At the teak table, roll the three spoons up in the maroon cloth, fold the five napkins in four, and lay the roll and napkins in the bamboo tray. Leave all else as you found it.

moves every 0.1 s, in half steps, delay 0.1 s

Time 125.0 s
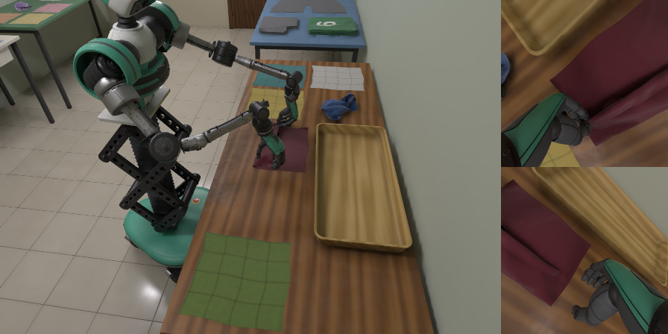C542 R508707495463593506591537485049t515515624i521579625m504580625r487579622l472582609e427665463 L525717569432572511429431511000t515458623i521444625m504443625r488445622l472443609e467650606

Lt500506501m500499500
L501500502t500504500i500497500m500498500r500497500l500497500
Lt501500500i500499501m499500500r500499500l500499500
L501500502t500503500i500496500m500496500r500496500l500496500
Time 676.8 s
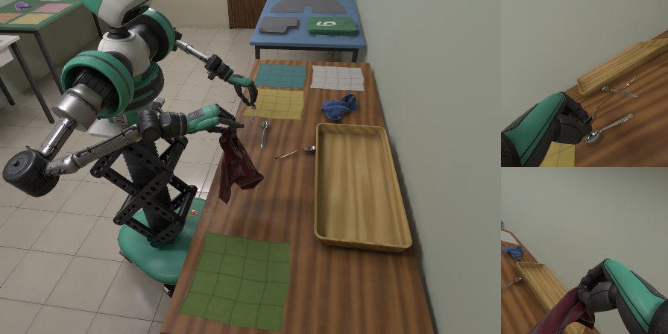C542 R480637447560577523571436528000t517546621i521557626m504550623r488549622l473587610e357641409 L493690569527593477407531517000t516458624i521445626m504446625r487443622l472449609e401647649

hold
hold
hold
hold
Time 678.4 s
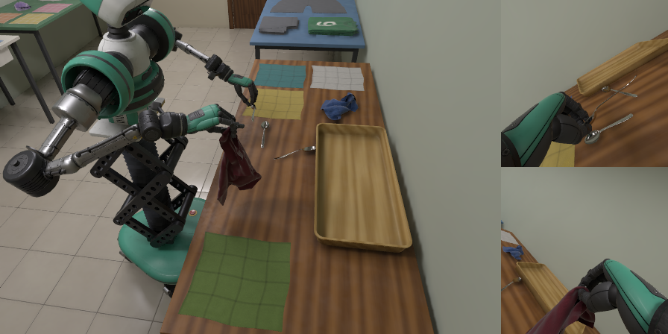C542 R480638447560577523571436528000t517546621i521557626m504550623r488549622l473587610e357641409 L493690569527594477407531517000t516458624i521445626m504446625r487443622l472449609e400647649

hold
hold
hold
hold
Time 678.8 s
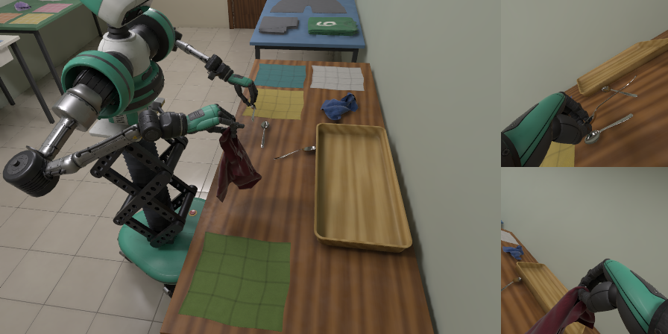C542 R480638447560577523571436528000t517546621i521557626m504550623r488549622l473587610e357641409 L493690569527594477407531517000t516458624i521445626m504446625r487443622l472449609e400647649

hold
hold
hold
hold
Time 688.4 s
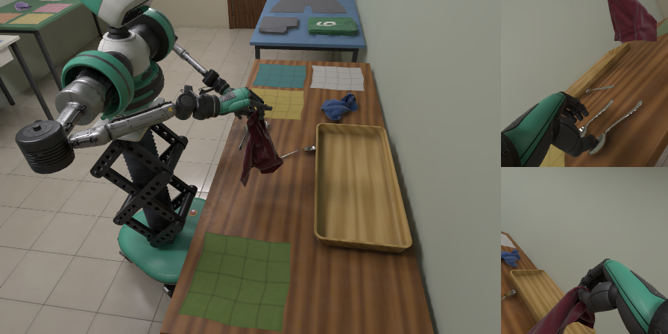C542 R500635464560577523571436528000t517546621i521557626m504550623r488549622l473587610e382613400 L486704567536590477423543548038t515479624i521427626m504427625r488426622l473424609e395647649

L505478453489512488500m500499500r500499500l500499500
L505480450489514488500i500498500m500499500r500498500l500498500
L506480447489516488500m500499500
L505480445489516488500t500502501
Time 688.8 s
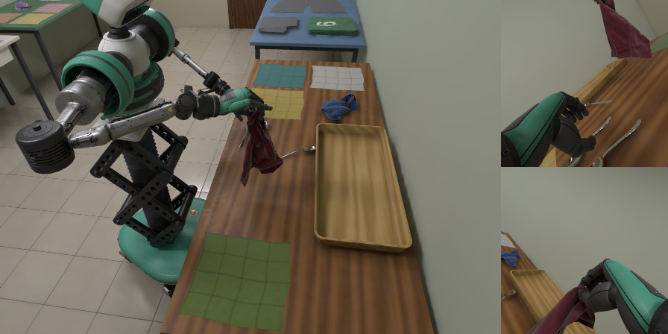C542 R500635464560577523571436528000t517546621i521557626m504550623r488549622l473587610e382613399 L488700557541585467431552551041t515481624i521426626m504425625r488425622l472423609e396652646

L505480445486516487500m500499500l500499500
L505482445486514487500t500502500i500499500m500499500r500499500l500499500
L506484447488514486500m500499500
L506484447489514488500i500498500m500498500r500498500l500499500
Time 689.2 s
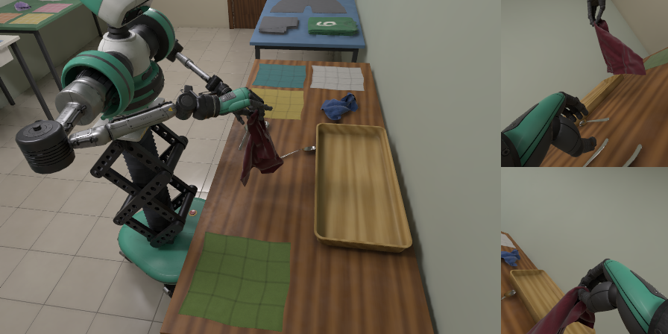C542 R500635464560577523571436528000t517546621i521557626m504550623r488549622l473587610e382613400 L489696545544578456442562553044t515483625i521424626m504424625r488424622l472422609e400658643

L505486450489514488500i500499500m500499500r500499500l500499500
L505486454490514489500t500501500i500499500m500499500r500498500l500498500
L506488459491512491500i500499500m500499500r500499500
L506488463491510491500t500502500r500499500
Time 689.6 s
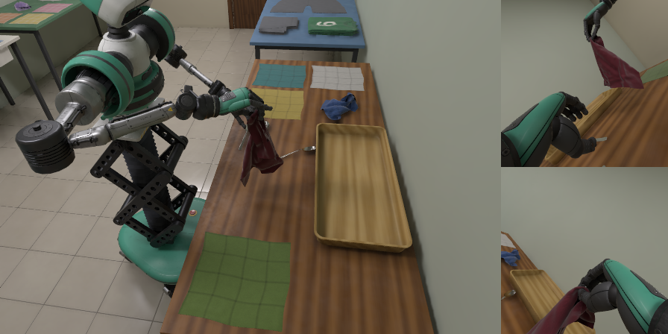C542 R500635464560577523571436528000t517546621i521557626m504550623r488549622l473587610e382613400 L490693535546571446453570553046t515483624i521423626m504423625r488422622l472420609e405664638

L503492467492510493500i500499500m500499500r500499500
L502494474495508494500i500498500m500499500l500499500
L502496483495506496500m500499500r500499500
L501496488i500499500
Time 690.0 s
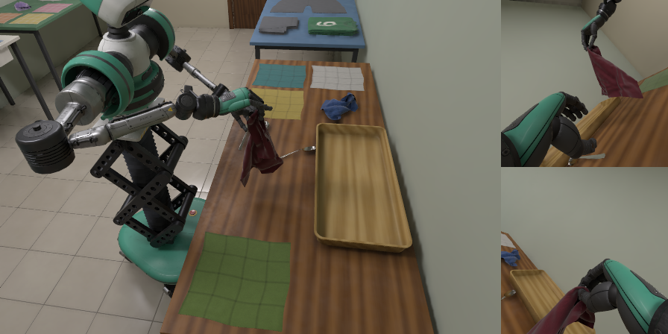C542 R500635464560577523571436528000t517546621i521557626m504550623r488549622l473587610e382613400 L491691528545566440460575553049t514485624i521422626m504422625r488421621l472419609e409667635

hold
hold
hold
R498498501 L500500500498500501500t501501500r500499500l500499500
R498496501 L501500497496500502500m500499500
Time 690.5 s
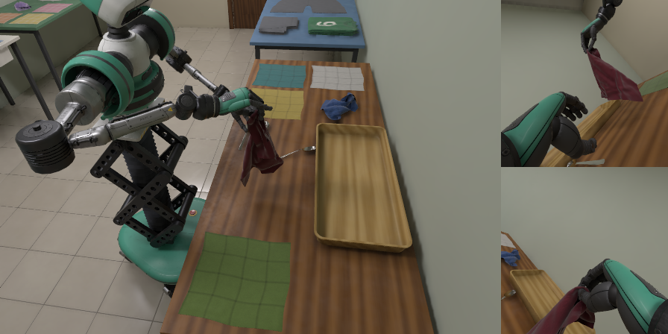C542 R500635464560577523571436528000t517546621i521557626m504550623r488549622l473587610e382613400 L491690526545564438462576552050t514485624i521421626m504421625r487421621l472419609e410667634

R499492503502498499500 L500498496495500503500
R501490506502494499500 L499498494494498505500t500501500i500499500
R502486508502492499500 L501498493491498509500
R502484508499492498500 L499498489488498511500
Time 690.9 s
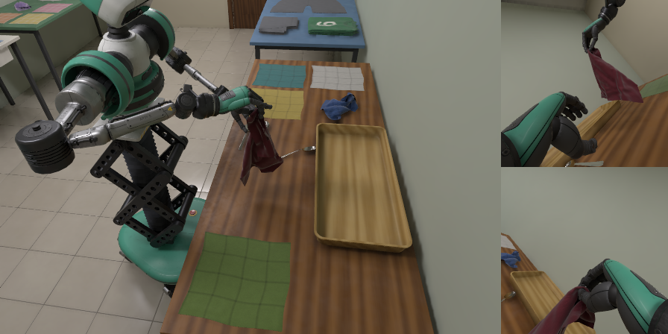C542 R500634464560576525571435529000t517546621i521557626m504550623r488549622l473587610e382613400 L491690525544563437460577549051t515486624i521421626m504420625r487420621l472418609e409668634

R502480508499492498500 L500498487484498513500
R503478510502492499500 L500498487482496514500t500501500m500499500r500499500l500499500
R502476512502490499500 L499498485481496515500
R502474512501488497500 L498498483480496517500i500499500
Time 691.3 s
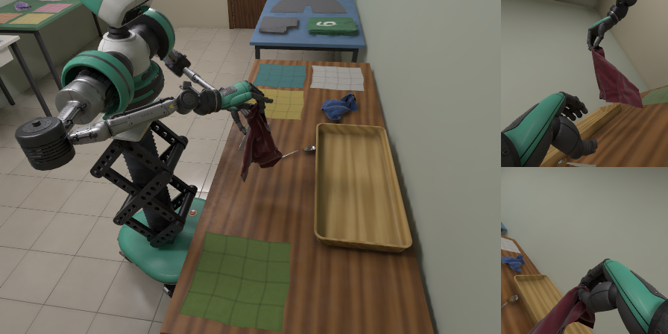C542 R500630466559576528569435533000t517546621i521557626m504550624r488549622l473587610e384610400 L491690523540560431453578541052t515486624i521420626m504420625r487420621l472418609e408671631

R502472512501488497500e508482503 L500498482478496518500
R504472512503488496500 L500496482478496518500
R505472513503488496500 L499498480476496519500
R504470512501488497500 L500496478474496520500t500501500m500499500r500499500l500499500
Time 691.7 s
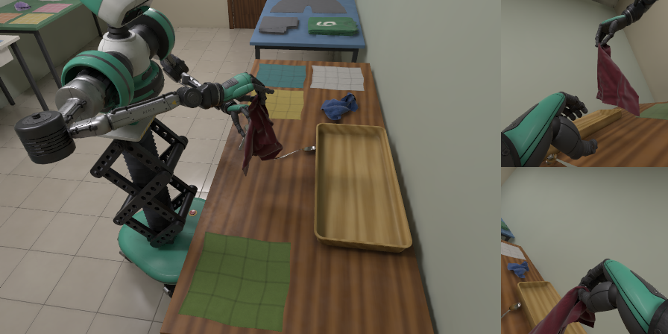C542 R501625469557575534565434538000t517546621i521557626m504550624r488549622l473587610e385606400 L491689519535554423442577528053t515487624i521419626m504419625r487419621l472417609e406676626

R503470514501486497500 L499498476474494523500
R502470512502486499500 L499498476474494523500
R502470512504486498500 L499498476472496524500
R502470512503488496500 L499496476472496524500i500499500
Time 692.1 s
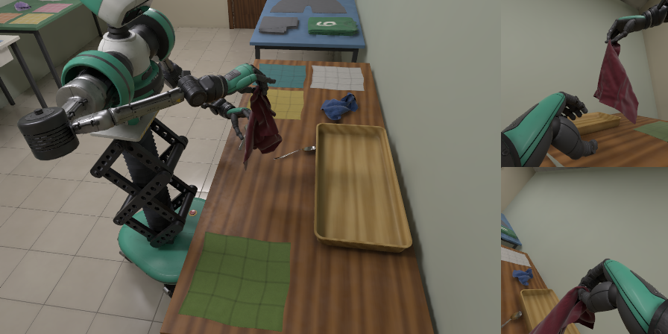C542 R501620472555574540560432543000t517546621i521557626m504550624r488549622l473587610e388605401 L491688514530544415430571512054t515488624i521419626m504418625r487418621l472416609e402681619

R503474514501488497500 L498498474472494524500
R502474512501488497500 L498498474472494524500t500501500m500499500r500499500
R502476512502488499500 L496498475472494524500
R503478510502490499500 L498498474472496524500l500499500
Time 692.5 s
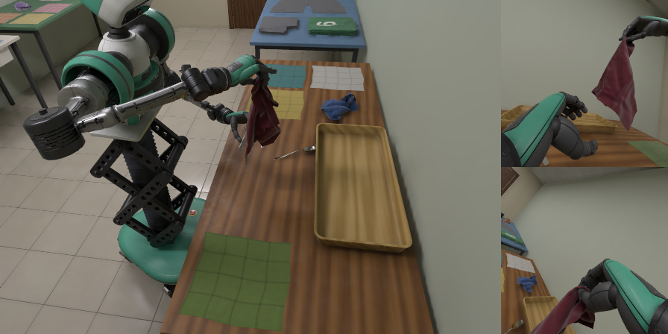C542 R502614475552572545555431547000t517546621i521557626m504550624r488549622l473587610e391605401 L490687508527531409419559496055t515488624i521418626m504418625r487418621l472416609e398685610

R503480510501492497500 L498498474471496522500
R503482510501492497500 L498498474471494522500i500499500r500499500
R500484509 L496500475474494523500
R499488507502494499500 L496498475475496522500t500501500m500499500
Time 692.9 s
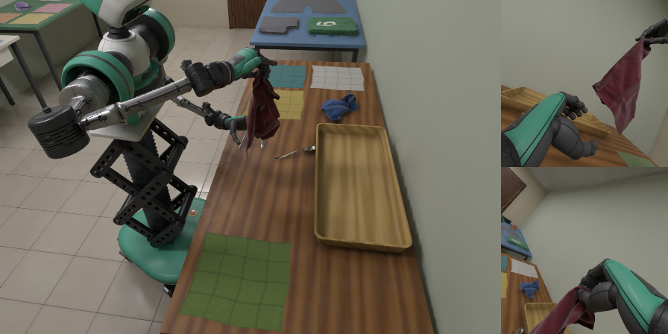C542 R502610477550571549551430550000t517546621i521557626m504550624r488549622l473587610e393604401 L490687503526516405412543483056t515489624i521418626m504418625r487417621l472415609e394688601

R499490503 L497498477475496522500
R501494502 L498498479476496519500
R501496502500498500500 L499498480478496518500
L497500481480496517500i500499500r500499500l501499500
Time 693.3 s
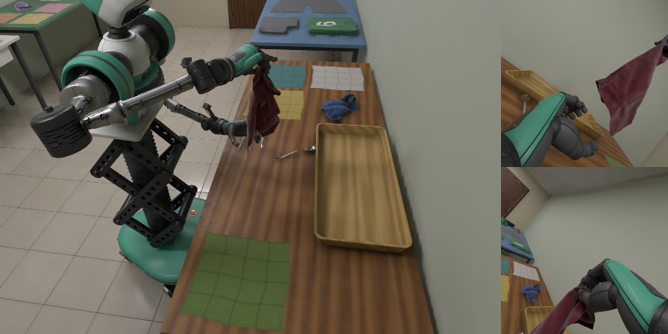C542 R502608478549571551549429551000t517546621i521557626m504550624r488549622l473587610e394604401 L489686498527503404407526474057t515489624i521417626m504417625r487417621l472415609e390689592

L497500481480496517500
L498498483482496516500
L497498486484496513500
L498498488488498511500t500501500m500499500
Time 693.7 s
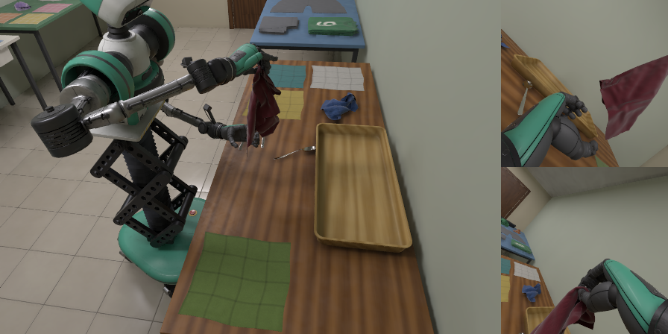C542 R502608478549571551549429551000t517546621i521557626m504550624r488549622l473587610e395604402 L489685495530493405405511469058t515489624i521417626m504417625r487416621l473414609e386689584

L499500489489498508500
L498498492490498507500
R500500500
L499498498e506502508
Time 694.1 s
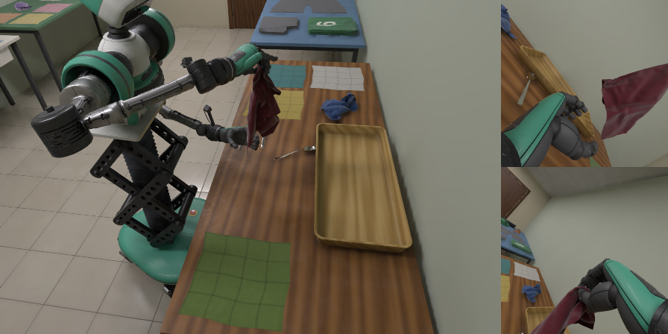C542 R502608478549571551549429551000t517546621i521557626m504550624r488549622l473587610e395604402 L489685492532487406406502467059t515490624i521417626m504416625r487416621l473414609e384689580

Le516504518
Le518504522
Le517502520
Le522502525
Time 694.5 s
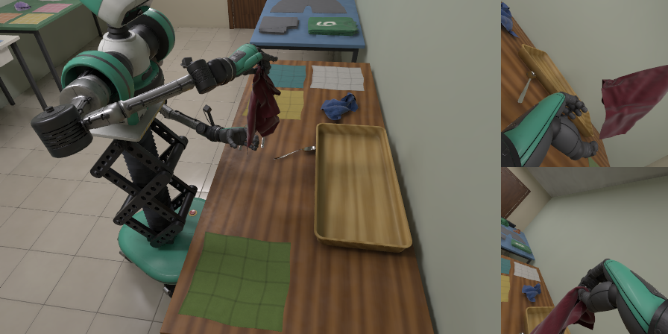C542 R502608478549571551549429551000t517546621i521557626m504550624r488549622l473587610e395604402 L489685492533487406406501467059t515490624i521417626m504416625r487416621l473414609e386689582

Le526502529
Le534504534
Le544502540
Le555498546
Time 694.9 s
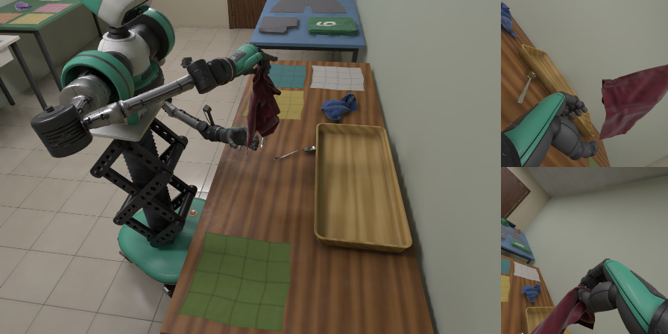C542 R502608478549571551549429551000t517546621i521557626m504550624r488549622l473587610e395604402 L489685492533487406406501467059t515490624i521417626m504416625r487416621l473414609e391690588

Li500499500r500499500e553496540
L502500499498500501500
Ll500499500
L499498498
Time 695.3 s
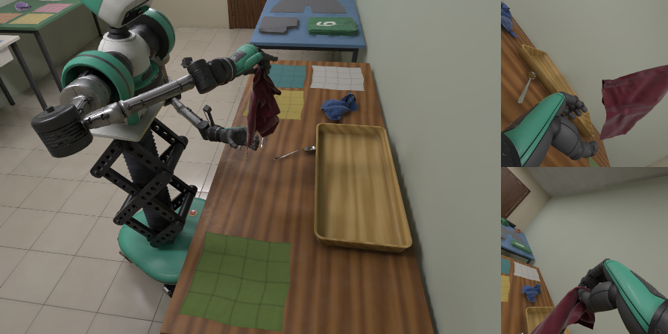C542 R502608478549571551549429551000t517546621i521557626m504550624r488549622l473587610e395604402 L489685492533487406406501467059t515490624i521416626m504416625r487415621l473414609e400689595

hold
hold
hold
hold
L501498497499504503500t500499500i500501500m500501500r500501500l500501500
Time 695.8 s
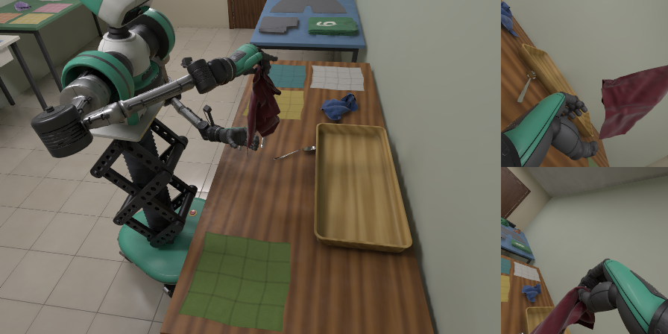C542 R502608478549571551549429551000t517546621i521557626m504550624r488549622l473587610e395604402 L489685492533486407406501467059t515490624i521416626m504416625r487415621l473413609e400689595

L502494495499506503500t500498500i500502500m500502500r500503500l500502500
L503488489500510500500t500495500m500501500l500503500
L503486485499514498500t500498500m500502500l500501500
L504484482500518500500t500496500i499502500r500502500l500502500
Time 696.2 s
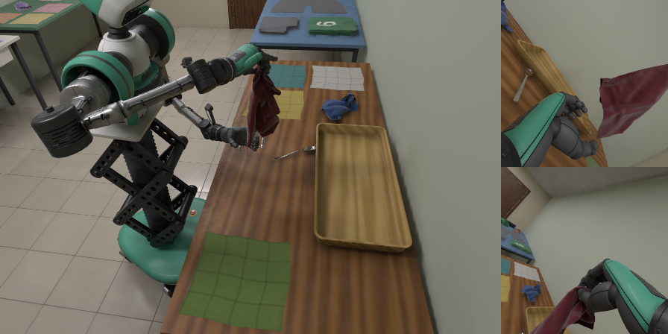C542 R502608478549571551549429551000t517546621i521557626m504550624r488549622l473587610e395604402 L489683490528486405404500472055t515487624i521418626m504417625r487418621l473415609e401689595

L504484482500518500500t501490499i499506499m500504499r500502500l500503500
L503484480500514500500t500499500i500501500m500501500r500502500
L503488480500510500500t500493500i500504500m500503500r500503500l500503500
L503490480t499503500i500501500r500502500l500501500
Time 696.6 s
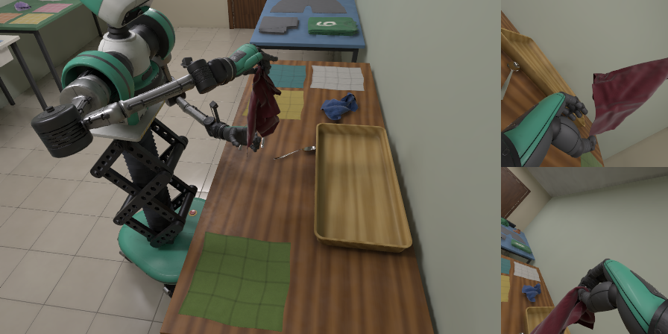C542 R502608478549571551549429551000t517546621i521557626m504550624r488549622l473587610e395604402 L489680486517486403402500482047t515482624i521421625m504420625r487420621l473418609e405689595

L503492480t500496500i500503500m500501500r500504500l500503500e506502481
L502494478t501488498i500507499m500503499e510500484
L503494476t500499500i500504500m500505500r500504500l500503500e518500486
L504496478t500496500i500503500m500503500l500503500e519498488
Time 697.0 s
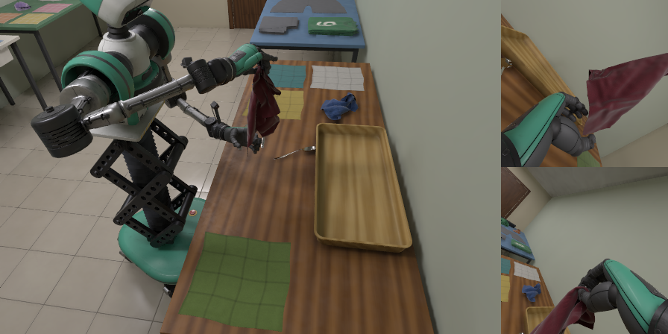C542 R502608478549571551549429551000t517546621i521557626m504550624r488549622l473587610e395604402 L490679482516486402401500484036t516475623i521426625m504423625r487423621l473421609e407690591

L503496480t499504501l500501500e520498492
L502496486r500503500l500503500e519498497
L502498490t500495499i500504500m500502500e519498501
Lt500501500i500501500l500501500
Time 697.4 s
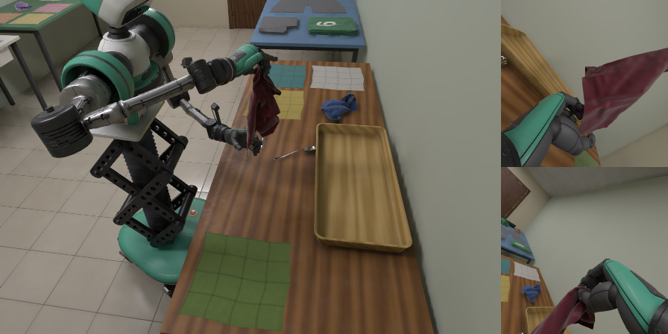C542 R502608478549571551549429551000t517546621i521557626m504550624r488549622l473587610e395604402 L491678478516486402401500484036t515477624i521427625m504425625r487427621l473424609e411689589

Lt500498500i500501500m500501500l500501500
Lt500504501i500499500m500502500
L500500500t500502500m500501500r500502500l500503500
Lt500495499i500503500
Lt500499500i500502500m500501500l500501500
Lt500496500l500501500
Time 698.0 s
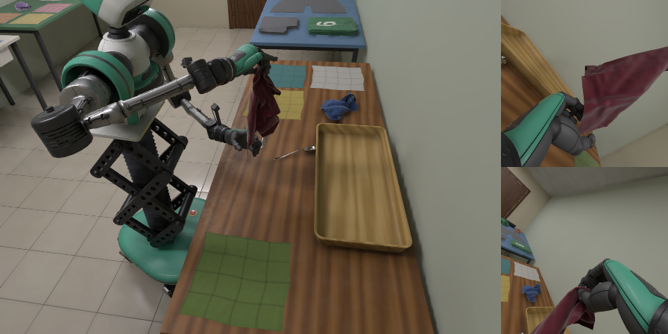C542 R502608478549571551549429551000t517546621i521557626m504550624r488549622l473587610e395604402 L491678478516486402401500484033t515477624i521429625m504428625r487429621l473427609e412689590

Lt501489498i500505499m500504500
Lt500501500i501500500m500500501
Lt500495499i500504500m500502500r500502500l500502500
Lt499505501i500499500m500502500
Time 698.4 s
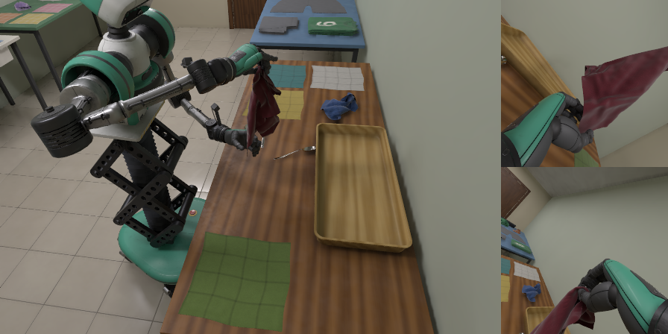C542 R502608478549571551549429551000t517546621i521557626m504550624r488549622l473587610e395604402 L491678478516486402401500484022t516469623i521433625m504430625r487430621l473428609e412689590

Lt500501500m500501499r500504500l500504500
Lt501491498i500504499m500504499
Lt500502500i500500501m500501500
Lt501491498i500504499m500503499
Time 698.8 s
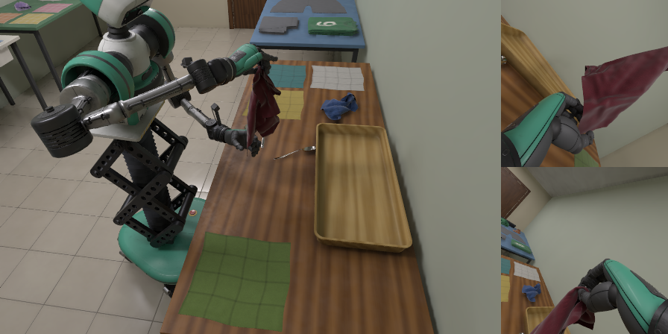C542 R502608478549571551549429551000t517546621i521557626m504550624r488549622l473587610e395604402 L491678478516486402401500484023t515470623i521433625m504432625r487433621l473432609e412689590

Lt499505502i500499501m500501501
Lt500497500i500503499m500501500
Lt501489497i500507499m500503500
Lt500503500i500499500m500501500
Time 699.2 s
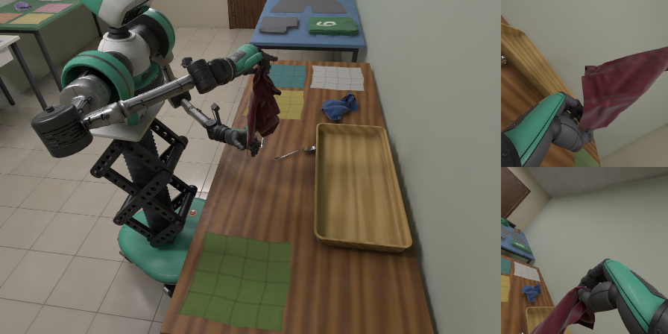C542 R502608478549571551549429551000t517546621i521557626m504550624r488549622l473587610e395604402 L491678478516486402401500484019t515468624i521435625m504434625r487434621l473432609e412689590

Lt500504501i500497501m500499500r500502500l500502500
Lt499503501i500498500m500500501
Lt499503501i500500501m500501500l500502500
Lt500499501i500503500m500504500r500503500l500503500
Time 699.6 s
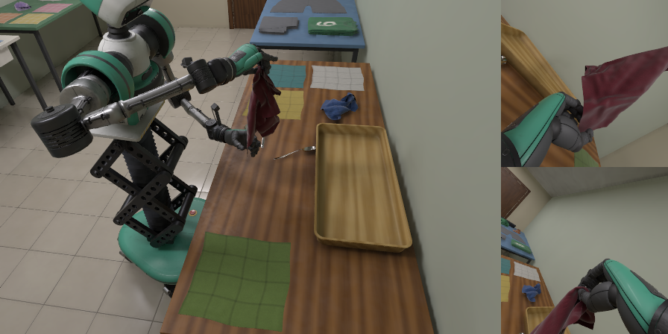C542 R502608478549571551549429551000t517546621i521557626m504550624r488549622l473587610e395604402 L491678478516486402401500484017t515467623i521436625m504435625r487436621l473434609e412689590

Lt501495499i500502499m500502499
Lt502481494i500509497m500505498
Lt500499500i500500501m500500501
Lt500494499i500504500m500502500
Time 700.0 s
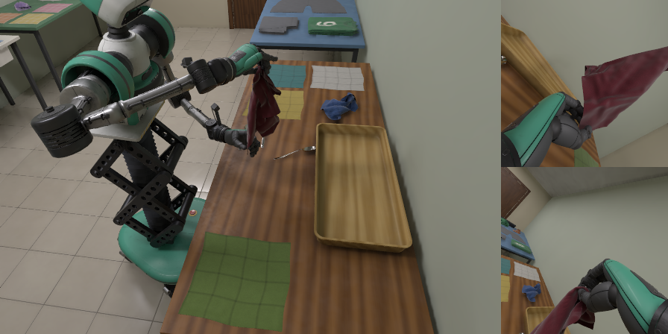C542 R502608478549571551549429551000t517546621i521557626m504550624r488549622l473587610e395604402 L491678478516486402401500484002t516457621i521442623m504439624r487438621l472436609e412689590

Lt499511503i500497501m500499501
Li500499500m500501500
Lt499506502m500499501r500504500l500504500
Lt500495499i500502500m500501500r500506500l500505500
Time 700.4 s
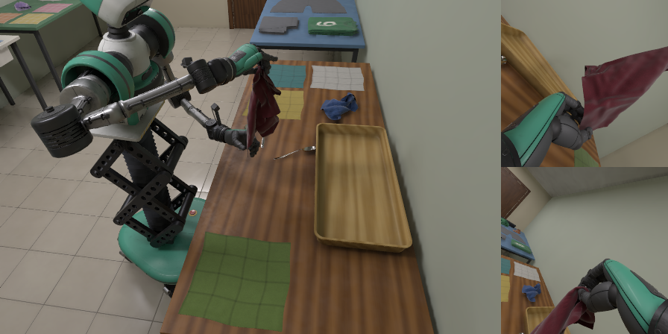C542 R502608478549571551549429551000t517546621i521557626m504550624r488549622l473587610e395604402 L491678478516486402401500484011t515465624i521440625m504439625r487438621l472437609e412689590

Lt500500501i500500501m500502500r500501500l500502500
Lt501495498i500502499r500499500
Lt501488496i500506498m500505499l500498500
Lt500502500i500501500m500501500
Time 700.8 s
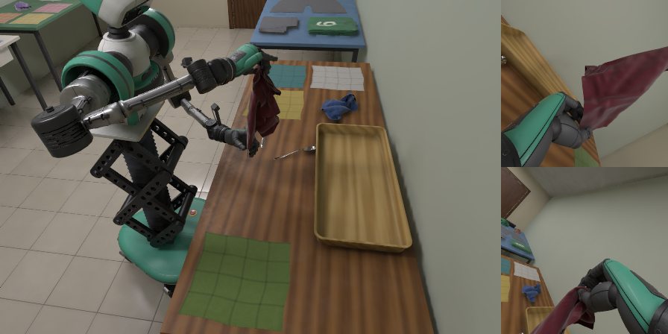C542 R502608478549571551549429551000t517546621i521557626m504550624r488549622l473587610e395604402 L491678478516486402401500484006t515462623i521441625m504441625r487441621l472440610e412689590

Li500497501r500502500l500502500
Lt500496499i499503499m500502499r500505500l500505500
Lt502481492i499510496m500506497r500505500
Lt503473487i499514494m500508496
